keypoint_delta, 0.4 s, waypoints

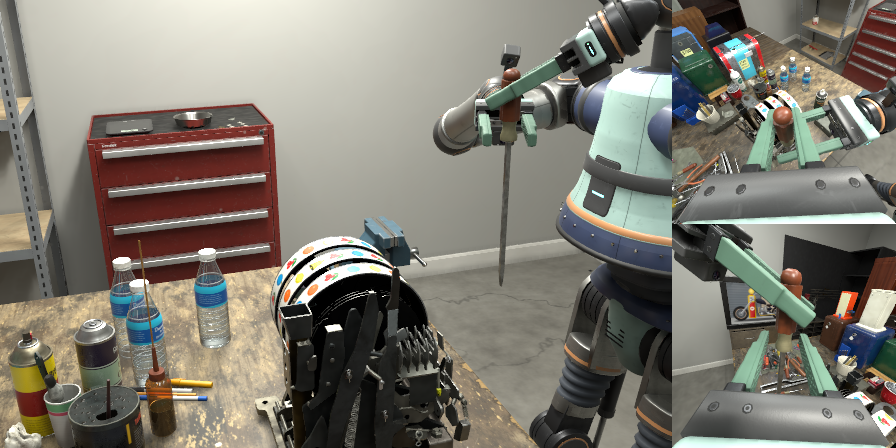R 220 218 881, -16 4 -99, -99 1 16, 44. L 206 169 897, -79 54 29, 35 1 94, 22. Camera 1540, -1 35 94, 100 2 0

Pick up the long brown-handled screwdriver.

R500496597499500500499500500 L440455485486502462503499502
